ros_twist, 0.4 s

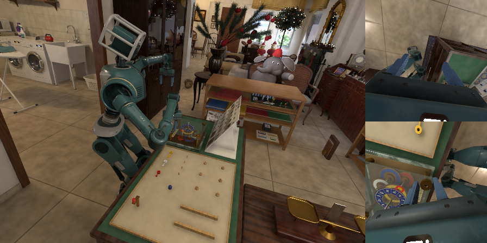R 335 -140 107, -1 1 -100, -100 -10 1, 36. L 299 360 240, 0 0 -100, 92 -38 0, 86. Base. Camera 281 -1164 714, 10 88 -47, 99 -7 9

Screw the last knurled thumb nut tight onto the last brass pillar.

right_twist: {linear: {x: -0.001, y: 0.001, z: 0.001}, angular: {x: 0.01, y: -0.02, z: 0.89}}
right_gripper: {position: 0.036}
left_twist: {linear: {x: 0.000, y: 0.000, z: 0.000}, angular: {x: 0.00, y: 0.00, z: 0.00}}
left_gripper: {position: 0.086}
cmd_vel: {linear: {x: 0.000, y: 0.000}, angular: {z: 0.000}}
